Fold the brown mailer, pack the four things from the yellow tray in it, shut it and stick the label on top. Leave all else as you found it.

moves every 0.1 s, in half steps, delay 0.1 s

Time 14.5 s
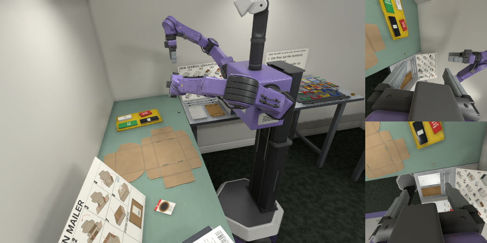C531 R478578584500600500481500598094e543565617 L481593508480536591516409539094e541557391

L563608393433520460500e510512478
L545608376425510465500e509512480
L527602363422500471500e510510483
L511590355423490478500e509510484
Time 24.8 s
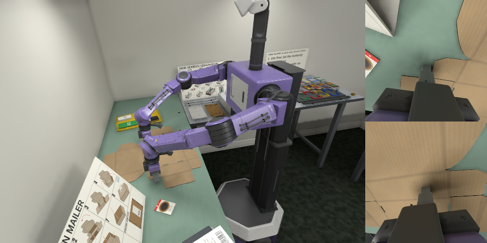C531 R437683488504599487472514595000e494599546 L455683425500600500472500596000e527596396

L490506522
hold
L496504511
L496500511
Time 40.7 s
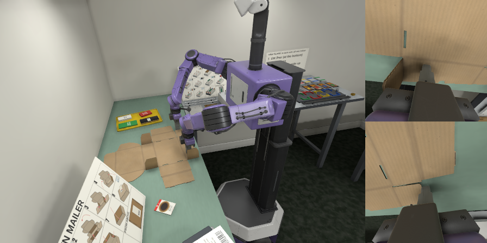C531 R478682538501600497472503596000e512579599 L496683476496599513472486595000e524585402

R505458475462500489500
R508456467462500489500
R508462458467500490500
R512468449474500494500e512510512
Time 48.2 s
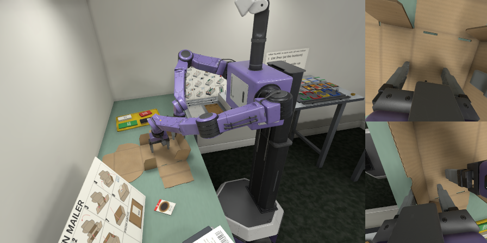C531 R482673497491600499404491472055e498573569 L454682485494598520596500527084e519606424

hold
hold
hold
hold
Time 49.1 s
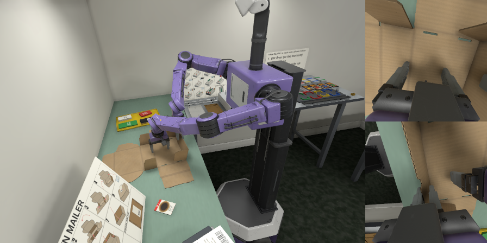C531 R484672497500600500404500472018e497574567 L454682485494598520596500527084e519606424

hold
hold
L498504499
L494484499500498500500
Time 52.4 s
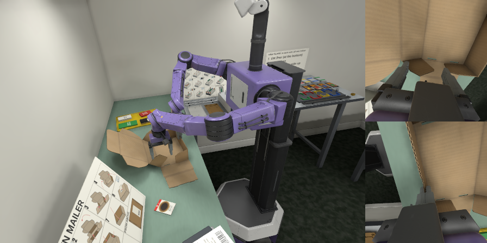C531 R483672497500600500405500470003e497575568 L462665450498600499596502529086e525592398

L557520517e510504478
L551526516
L542530511
L528528507
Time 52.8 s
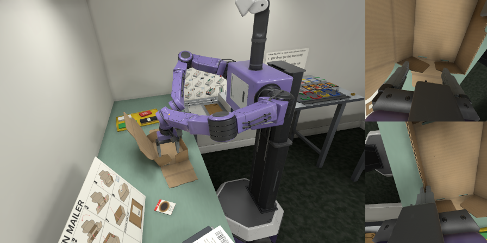C531 R483672497499600499405499470003e497574567 L470664453497600499596503529085e528590395

hold
hold
hold
hold
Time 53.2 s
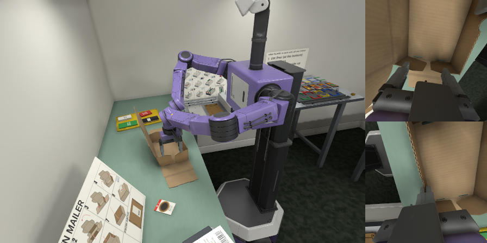C531 R483672497499600499405499470003e497574567 L474665455497600499596503529084e528590394

R497512501502506497511 L499520497502500492479
hold
hold
R498502499
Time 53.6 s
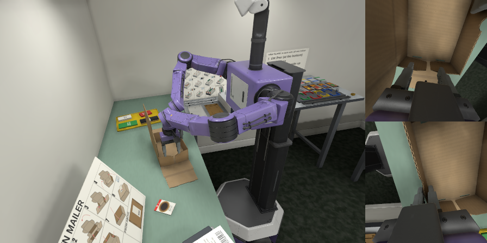C531 R483673497500600500404500472014e497575567 L474666455499600500596501530063e528590394

R498496499
R498480499500500500500
R496460500
R494436506500508500500
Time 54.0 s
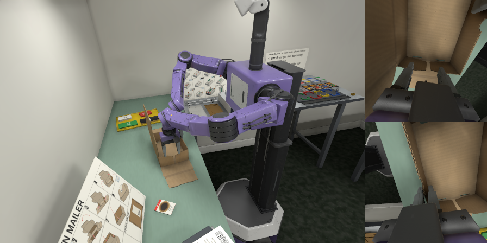C531 R483671497500600500404500472014e497574567 L474666455500600500596500530063e528590394

R490424513500518500500e520458526
R481440528500540500500e522464534
R470464543500562500500e521472535
R463486555501576498500e519478534
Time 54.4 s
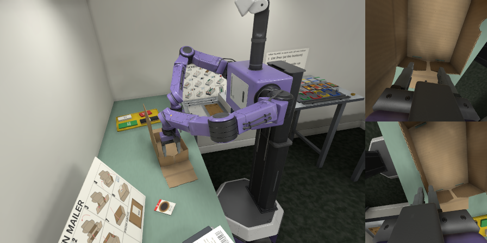C531 R481661499500600500401500485014e500568571 L474666455500600500596500529063e528590394

R460496560501584498500e518482532
R461500563501586498500e518484532
R462500561500586500500e519484530
R462500561500586500500e519484527
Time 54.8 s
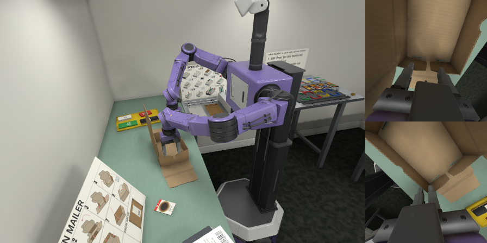C531 R476659509500600500405500530014e503565576 L474666455500600500596500529063e528590394

R460500560500586500500e518484525
R459500562501586498500e517484522
R459500562501586498500e516486521
R460500560502586501500e515488518
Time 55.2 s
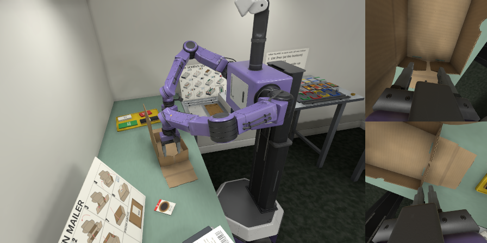C531 R470659519500600500430500571014e506562581 L474666455500600500596500529063e528590394

R459504562502582501500
R446514575502564501500
R431526589500542500500
R419538603e500540532
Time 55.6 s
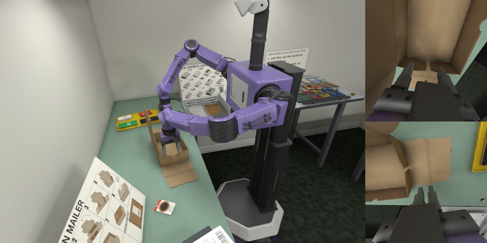C531 R463660530500600500465500594014e508561584 L474666455500600500596500529063e528590394

R414548607e493552531
R421560599e488558521
R432568583e483558509
R456572555502500501500e482550499
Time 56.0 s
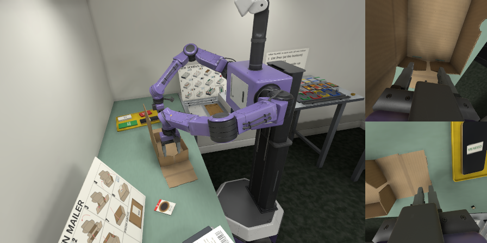C531 R451666544500600500471500596014e508568588 L474666455500600500596500529063e528590394

R476568530e484542495
R489550510e488526493
hold
hold
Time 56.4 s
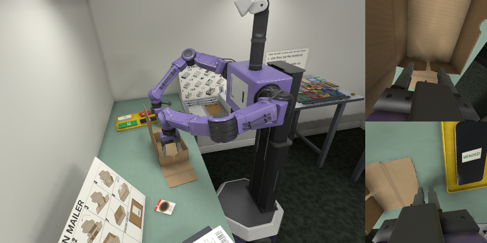C531 R446677551500600500471500596014e505575588 L474666455500600500596500530063e528590394

R497504498500500500500
hold
hold
R496514495500496500486
R493526491500492500500
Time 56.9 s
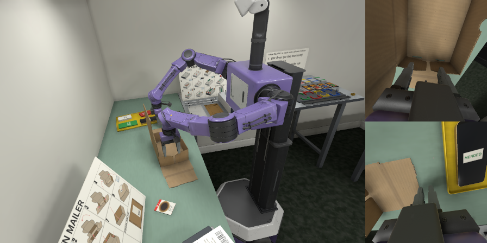C531 R446678551500600500471500596014e505576588 L474666455500600500596500530063e528590394

R493534491500492500500
R494536494
R496526495
R499518495
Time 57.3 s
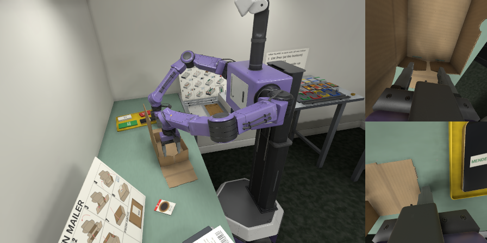C531 R445682550500600500467500595000e503578586 L474666455500600500596500530063e528590394

R502508489
R503504483
R503502483
hold
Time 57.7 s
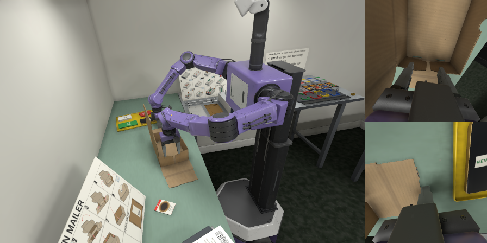C531 R446684549500600500467500594000e502579585 L474666455500600500596500529063e528590394

R500498493
R500492493
R500482493
R501474491 L498514496
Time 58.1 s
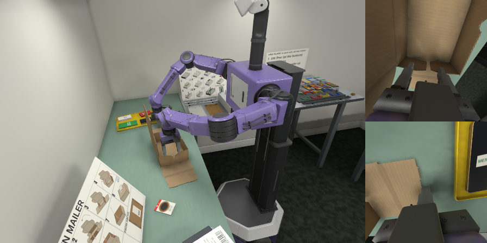C531 R446683548500600501467499594000e502578584 L474666455500600499596500530063e528590394

R501466487
R504462481
R505456475e507480504
R508452467
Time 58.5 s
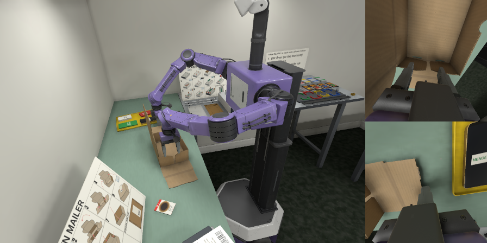C531 R447678547500600501467499594000e503575585 L474666455500600500596500529063e528590394

R509454461
R510462464497500498500
R501482491493498496500
R488506525487498495500
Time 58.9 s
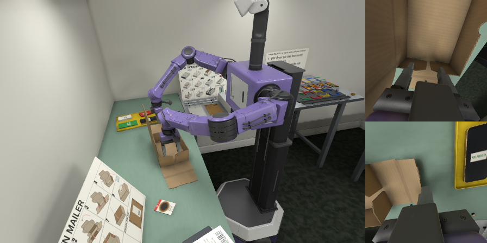C531 R448671543500600501467499594000e504571585 L474666455500600500596500529063e528590394

R480536546481500493500
R481558549479500492500
R489570531481500493500
R495566509484500495500
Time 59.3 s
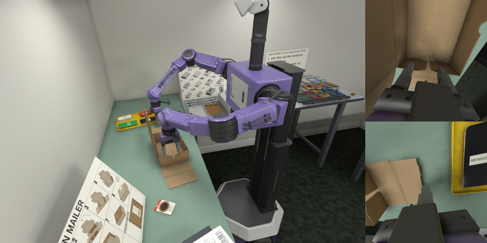C531 R446676549504600491467510594000e505576589 L474666455500600500596500529063e528590394

R503548488486500496500e495540504
R505526475487500495500e500528504
R504502477482500494500
R504484481477500491500
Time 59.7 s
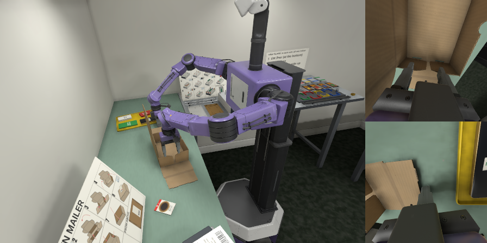C531 R446683548506599484467517593000e504583590 L474666455500600500596500529063e528590394

R506464482469502489500
R507446476463500488500
R511428462463500488500
R513416450468500488500
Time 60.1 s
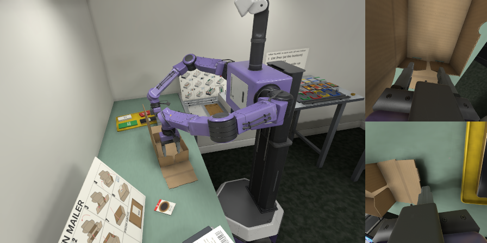C531 R447679546511595470469532589000e507585593 L474666455500600500596500529062e528590394

R519414437
R522420427492500498500
R527432414511498504500e499450486
R531446404525498508500e489438463
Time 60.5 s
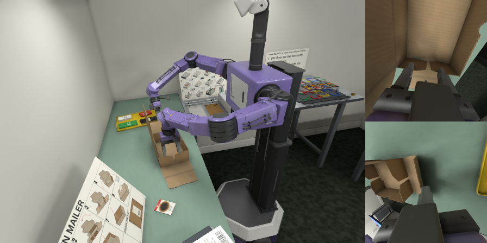C531 R450664536515589457471545584000e509582596 L474666455500600500596500529062e528590394

R532460403538500511500e478430438
R531472404543500514500e475426420
R528482417545500515500
R522492432542500515500
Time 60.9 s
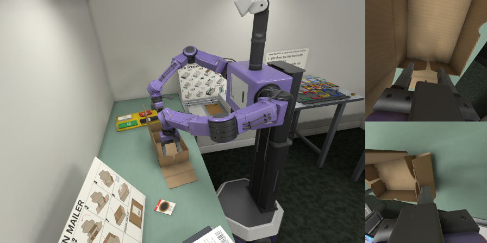C531 R455657521509597476468526591000e506571588 L474666455500600500596500529063e528590394

R515498455529500510500
hold
R502502492506500501500
hold
